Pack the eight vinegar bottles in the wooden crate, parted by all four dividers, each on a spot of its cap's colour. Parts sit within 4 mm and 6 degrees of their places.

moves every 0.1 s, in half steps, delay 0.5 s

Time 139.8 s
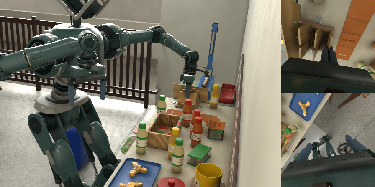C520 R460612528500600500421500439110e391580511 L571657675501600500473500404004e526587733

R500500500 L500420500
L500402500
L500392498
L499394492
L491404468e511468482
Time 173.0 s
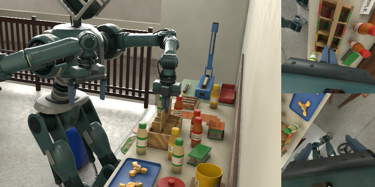C520 R461612528500600500421500439110e391580511 L534641578500600500596500473003e536578653

hold
L500504502
hold
L500504502502498500515
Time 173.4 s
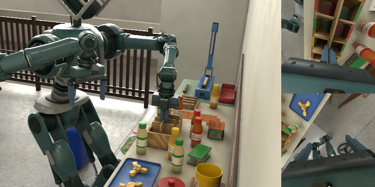C520 R461612528500600500421500439110e391580511 L534654578500600499596499472003e537584652

hold
hold
hold
hold
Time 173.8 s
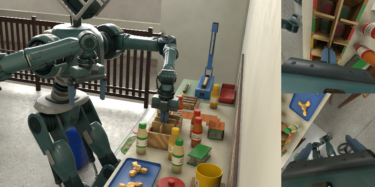C520 R461612528500600500421500439110e391580511 L534656578500600499596499472003e537585652

hold
hold
hold
L500472500
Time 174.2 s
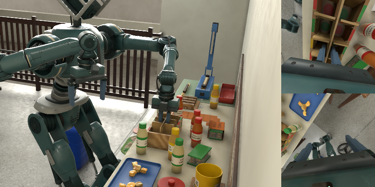C520 R461612528500600500421500439110e391580511 L534657578500600500596500473018e537585652

L500444500500500500530
L502416500
L502406502500502500500
L502410514500506500500
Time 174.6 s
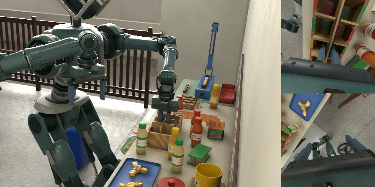C520 R461612528500600500421500439110e391580511 L534657578500600500596500473018e537585652

L501426533500512500500
L501456555500522500500
L501480571502530500500
L501496579502534500500
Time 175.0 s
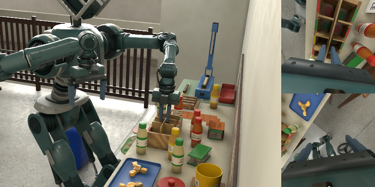C520 R461612528500600500421500439110e391580511 L534646578500600500596500473018e537580653

L501500579500534500500
L501502581500534500500e511496583
L501500581500534500500
L501500579502532502500
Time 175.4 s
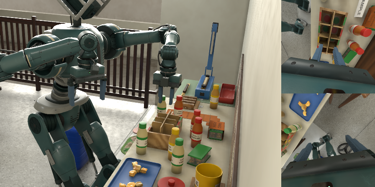C520 R460612528500600500421500439110e391580511 L534631585501600499593499464039e538573660

L501500579502532502500
L501502581502534500500
L499506579500534500500
L500518565500534500500
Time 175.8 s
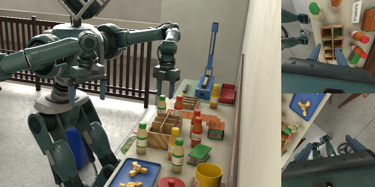C520 R461612528500600500421500439110e391580511 L534631602501600499582499442048e541572677

L501530547500530500500
L500524524502518500500
hold
L500500502
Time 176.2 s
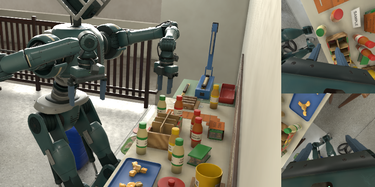C520 R461612528500600500421500439110e391580511 L535631619501600500565499424048e541574694

L500500500500500500500
hold
L500502500
L500520500
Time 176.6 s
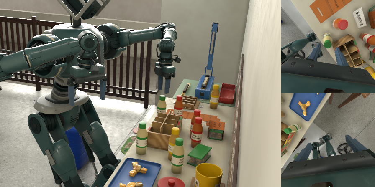C520 R461612528500600500421500439110e391580511 L535635629501600499549499413048e540577705

L500538500
L500544500500500502500
L500536500500500502475
L500522500
L500510500
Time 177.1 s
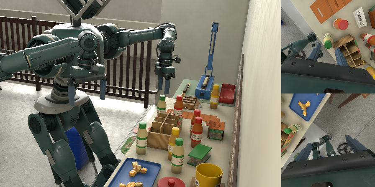C520 R461612528500600500421500439110e391580511 L535635629501600499548499412048e540577705

L500504500
Le499492496
hold
hold
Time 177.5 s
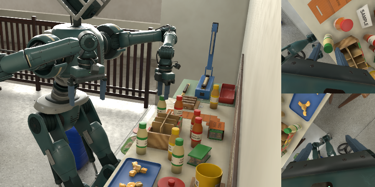C520 R461612528500600500421500439110e391580511 L535643630500600500548500412045e540581704

hold
hold
L500478500
L500452500
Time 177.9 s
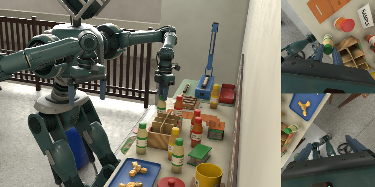C520 R460612528500600500421500439110e391580511 L535645629500600499548499412028e540581704

L500420498
L500402498
L500392498
L502394498
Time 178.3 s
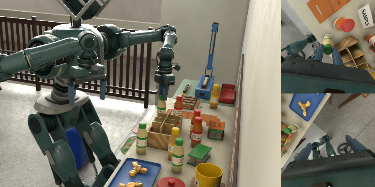C520 R461612528500600500421500439110e391580511 L535644630500600500548500412028e540580704

L506408491500502500500e494458489
L509426483500506500500
L512448476500516500500
L515464470500528500500
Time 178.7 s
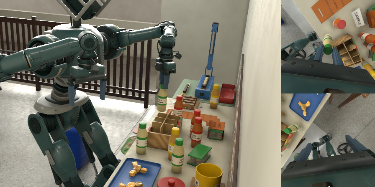C520 R461612528500600500421500439110e391580511 L535627629500600499548500412028e539575705

L518476464500536500500
L519484460500538500500
L519492458498536500500
L521496457498536498500
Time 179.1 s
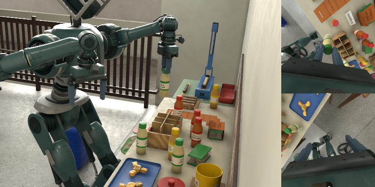C520 R461612528500600500421500439110e391580511 L536609627500600499545500411028e538567702

L521500457500536498500
L521504457500536500500
L519512460500536500500
L518516462500536500500
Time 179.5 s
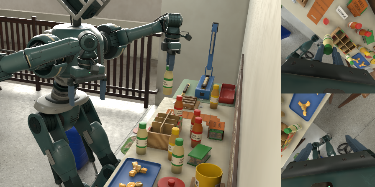C520 R461612528500600500421500439110e391580511 L539604620499600500521500402028e539565694

L516526466500534500500e501508470
L515534470498528500500
L509546479498516500500
L506552487
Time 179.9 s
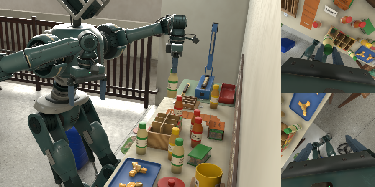C520 R461612528500600500421500439110e391580511 L544605610500600500495500400028e540566685

L503536494
hold
hold
hold
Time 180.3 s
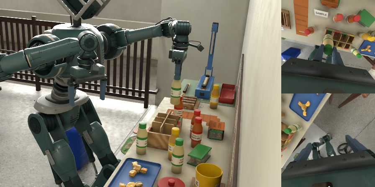C520 R461612528500600500421500439110e391580511 L547612603500600499472499404028e541569678

hold
L500512500
L502526500502500500500
L502536500
L500538500
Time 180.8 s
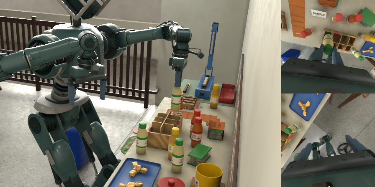C520 R461612528500600500421500439110e391580511 L548617602500600499472499404028e541571677

L500550500
L500564502
L500568500
L498562500
L498546500
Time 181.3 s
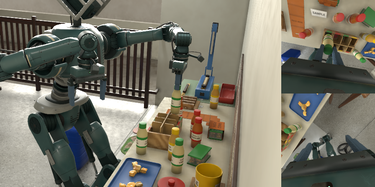C520 R461612528500600500421500439110e391580511 L548622602499600500472500404028e542574677

L498532500
L500514500
hold
hold
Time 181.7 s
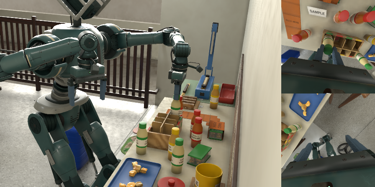C520 R461612528500600500421500439110e391580511 L548634602500600500472500404028e543579678

hold
hold
L500500500500500500511
hold
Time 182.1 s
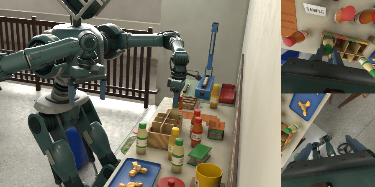C520 R461612528500600500421500439110e391580511 L548642602500600500472500404028e543583677

hold
hold
hold
hold
L500474500
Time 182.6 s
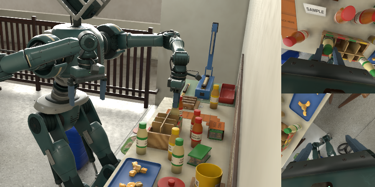C520 R461612528500600500421500439110e391580511 L548642602500600500472500404039e543583677

L504446503500498500510e497470506
L519434521e497462520
L535440544500494500500
L552464565500492500500
L560486579500490500500
L566500583500490500500
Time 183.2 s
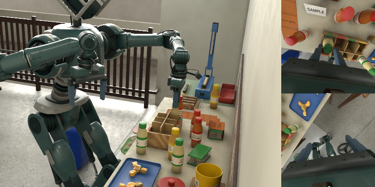C520 R461612528500600500421500439110e391580511 L548638602500600500472500404039e543582677

L566500583500490500500
L564500583500490500500
L564500583500490500500
L566502583502490498500
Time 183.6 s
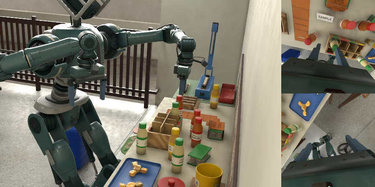C520 R461612528500600500421500439110e391580511 L556628613500600500477500403049e543577685

L566502583502490498500
L566502583500490500500e490500535
L566500583500490500500
L566500581500490500500
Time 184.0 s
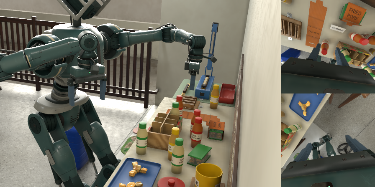C520 R461612528500600500421500439110e391580511 L570628631500600499484499401049e541579699

L566500581500492498500
L566500583500490498500
L566502583500490500500
L566506581502490500500
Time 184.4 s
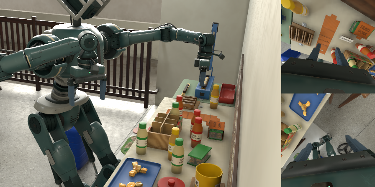C520 R461612528500600500421500439110e391580511 L584628648500600499491499400049e539580708

L563512577502490498500
L545528558500490498500
L527542535500492498500
L512532514500494498500
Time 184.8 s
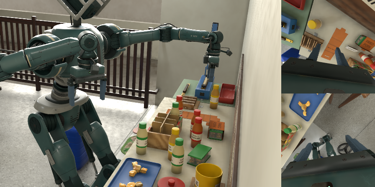C520 R461612528500600500421500439110e391580511 L597628666500600499498499400049e538581712

L504512503
L500500500500500500500
hold
hold
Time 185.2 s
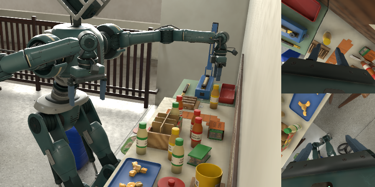C520 R461612528500600500421500439110e391580511 L608633680500600499506499400049e539582710

L500520498
L498538498
L498542498
L500534500500500500475
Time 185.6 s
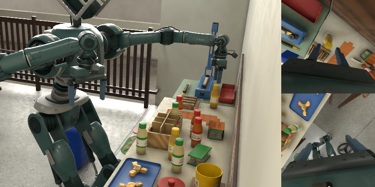C520 R460612528500600500421500439110e391580511 L609636681500600499507499400049e539584709

L500522500
L500510500
hold
L500500500
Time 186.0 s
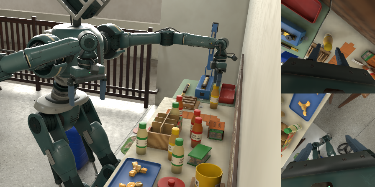C520 R461612528500600500421500439110e391580511 L609641681500600499507499400049e539586709

hold
hold
L500500500500500500494
hold
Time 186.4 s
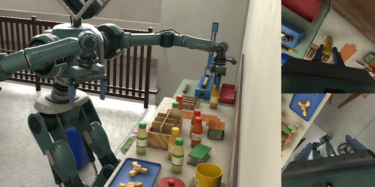C520 R461612528500600500421500439110e391580511 L609644681500600499507499400029e539588709

hold
L500476500
L500448500
L500418498
L500400498
L502388498
L500388498
L490392486e495448479
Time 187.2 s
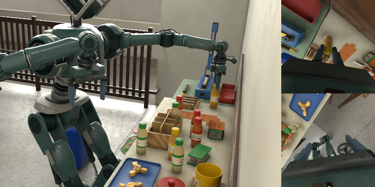C520 R461612528500600500421500439110e391580511 L609642681500600499507499400028e539587709

L476404470500502498500e494452489
L456428446500506498500
L441456428500508500500
L432480418500508502500
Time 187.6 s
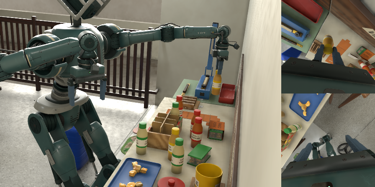C520 R461612528500600500421500439110e391580511 L609621681500600499507499400028e539580707

L429494414500508502500
L429500412500508500500
L429502412500508500500
L429502412498508502500
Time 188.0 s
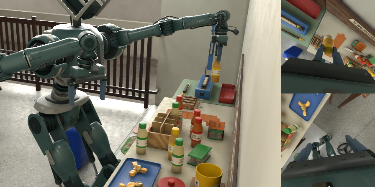C520 R461612528500600500421500439110e391580511 L603603673501600499504499400028e538571705

L427502411498508502500e504490476
L427500413500508500500e505486466
L429498414500510500500e504486460
L431500414500510502500
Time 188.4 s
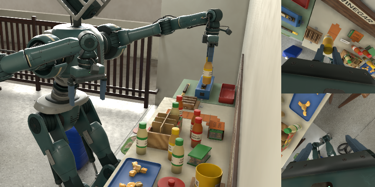C520 R461612528500600500421500439110e391580511 L588601655501600500498500400028e538570706

L429500414500508502500
L429498414500508500500
L429498414498508500500
L431500414498508500500
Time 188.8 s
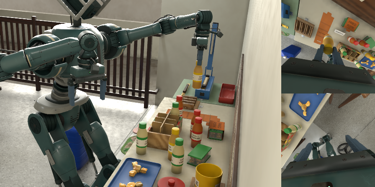C520 R461612528500600500421500439110e391580511 L573601636501600500492500400028e539568701

L429500414500508500500e493484430
L429498414500508500500e488480425
L429498414500508500500
L431502414500510500500
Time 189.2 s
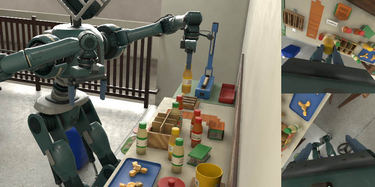C520 R461612528500600500421500439110e391580511 L556601616501600500485500401028e540566687

L432506416498510500500
L444516432498508500500
L459526451500508500500
L482520475
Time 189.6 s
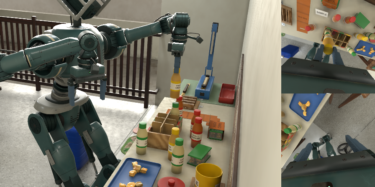C520 R461612528500600500421500439110e391580511 L543601599501600500480500402028e538563675

L493508491
L500500500
hold
hold
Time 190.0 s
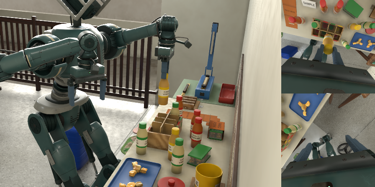C520 R460612528500600500421500439110e391580511 L530604584501600499474500403028e534562659

hold
L500526502
L498554502500500502500
L498564502
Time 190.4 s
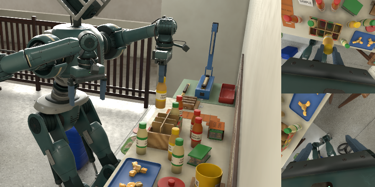C520 R461612528500600500421500439110e391580511 L528606581501600500472500404028e534564655

L500556502
L500548502
L500542502
L500548500e506518503
L500560500e506522503
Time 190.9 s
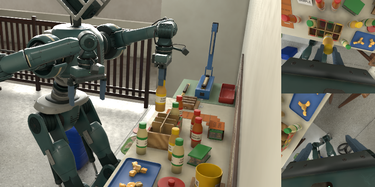C520 R460612528500600500421500439110e391580511 L528611582500600500472500404028e535566656

L498572500e506530501
L498574500
L500558500
L500540500
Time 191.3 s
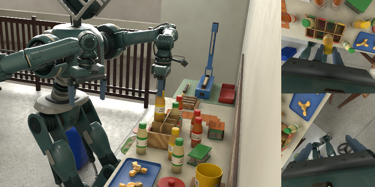C520 R461612528500600500421500439110e391580511 L528622582500600499472499404028e537572657

L500518500
hold
hold
L500500500500500500511
